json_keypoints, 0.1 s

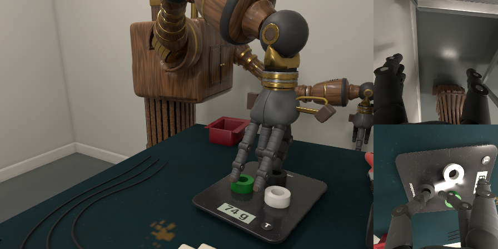R 574 -617 839, -1 -4 -100, -18 -98 4, 15, tips 0 -21 145, 23 88 141, 0 12 147, -23 88 140. L 699 237 605, 0 0 -100, 0 -100 0, 126, tips 0 76 145, 23 -74 147, 0 -74 147, -23 -74 147. Camera 710 -1102 1077, -53 79 -30, 84 55 -3
{"right": {"points": [574.5, -612.0, 959.3, 577.1, -599.5, 838.6, 570.6, -634.2, 840.1], "thumb": [0.0, -20.9, 145.0], "index": [23.0, 87.7, 140.9], "middle": [0.0, 12.2, 146.9], "ring": [-23.0, 88.1, 140.4]}, "left": {"points": [699.0, 236.9, 725.2, 698.9, 163.9, 605.1, 698.8, 310.0, 605.2], "thumb": [0.0, 75.8, 144.9], "index": [23.0, -74.1, 146.5], "middle": [0.0, -74.1, 146.5], "ring": [-23.0, -74.1, 146.5]}}

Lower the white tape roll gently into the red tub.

{"right": {"points": [574.3, -623.0, 979.6, 580.9, -610.8, 859.1, 570.2, -644.5, 860.3], "thumb": [0.0, -17.3, 145.0], "index": [23.0, 96.9, 133.8], "middle": [0.0, 15.2, 146.9], "ring": [-23.0, 97.9, 133.8]}, "left": {"points": [698.7, 237.0, 725.4, 698.7, 164.0, 605.4, 698.7, 310.1, 605.4]}}
